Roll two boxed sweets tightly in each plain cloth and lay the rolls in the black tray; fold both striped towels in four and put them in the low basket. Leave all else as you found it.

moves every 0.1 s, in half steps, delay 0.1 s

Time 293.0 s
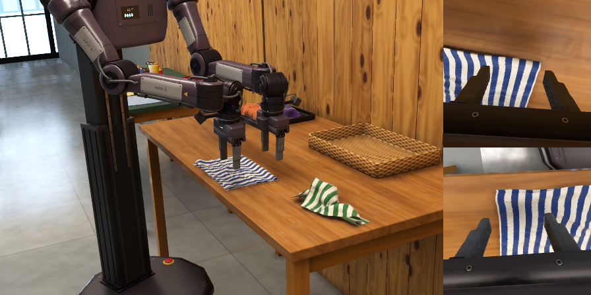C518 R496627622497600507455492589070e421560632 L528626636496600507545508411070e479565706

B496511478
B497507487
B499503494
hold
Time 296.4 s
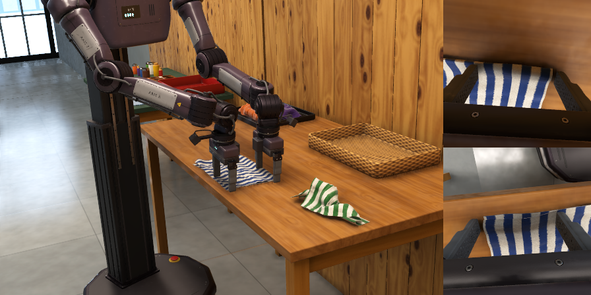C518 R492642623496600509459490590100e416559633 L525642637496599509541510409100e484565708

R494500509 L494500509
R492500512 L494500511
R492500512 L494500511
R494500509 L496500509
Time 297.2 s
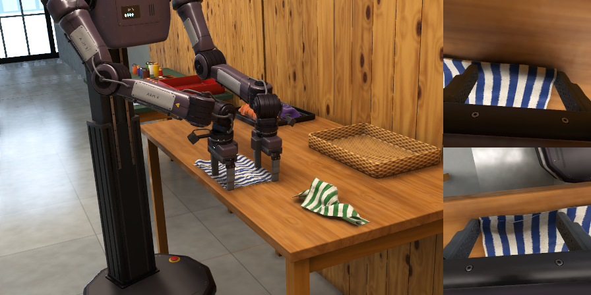C518 R490642626496600508459491591100e414561635 L524642639496600509541510409101e483566710

R497494505 L497494505
R497492505 L496492503500500500503
R497492505 L496492503
R496492503 L497492505
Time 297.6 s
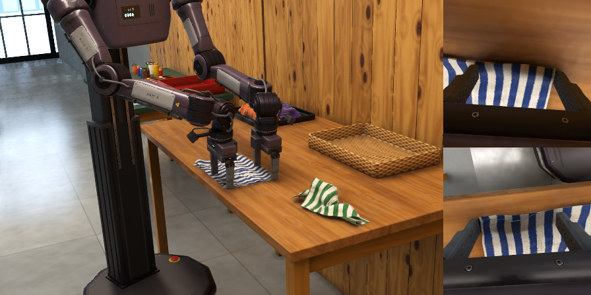C518 R490641627495599509459490590100e414561635 L523641640496599509541510409092e482567711

R497492505 L495492505
R497492507 L495492505
R495492507 L495494507
R495494505 L497494507
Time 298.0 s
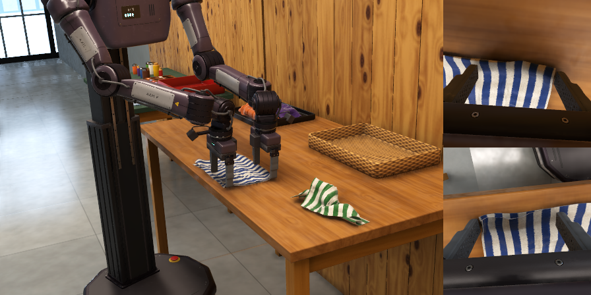C518 R490640628496599509459490590100e414562636 L523640641496599509541510409100e481567712

R495494505 L497494507
hold
hold
hold
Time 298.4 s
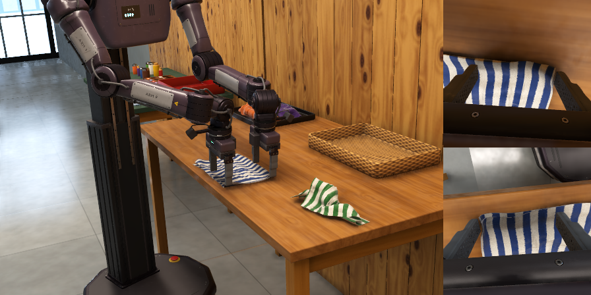C518 R489639628495599509459490590100e413562637 L522639641496599509541510409100e480568712

hold
hold
L498498500
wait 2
R495494507 L497494505
R494490509 L496490509
R494490509 L494490509
R496494509 L493492507
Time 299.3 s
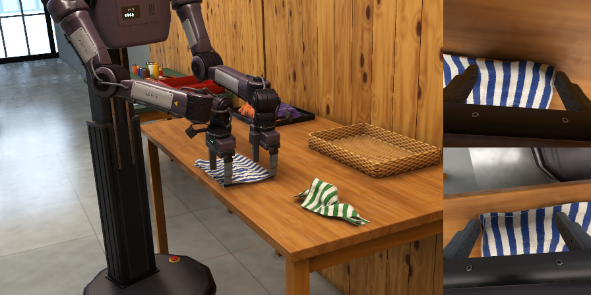C518 R489639629496599509459490591100e413563638 L522639642496599509541510409100e480568713

R495496507 L495496505
R495496505 L497498505
R495498505 L497498505
R495500505 L495498507
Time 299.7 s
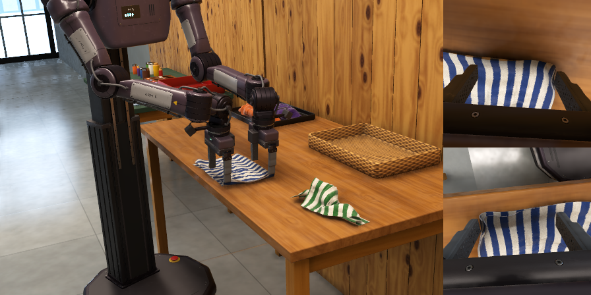C518 R488637631496599509459490590100e412564639 L521638643495599509541510409100e479569714

R495500507 L495500507
R495502507 L495502507
R495504507 L495504507
R495506505 L497506507
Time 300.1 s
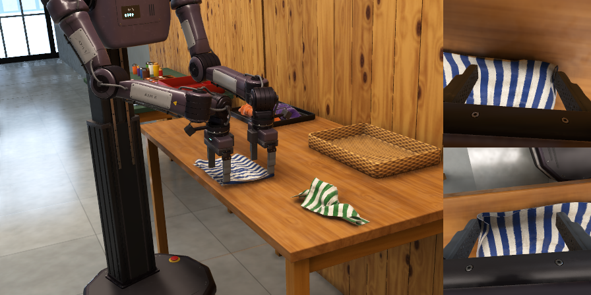C518 R488638632496599509459490590100e412564640 L521638644496599509541510409100e478569715

R497506505 L497506505
R497506505 L497506505
hold
hold
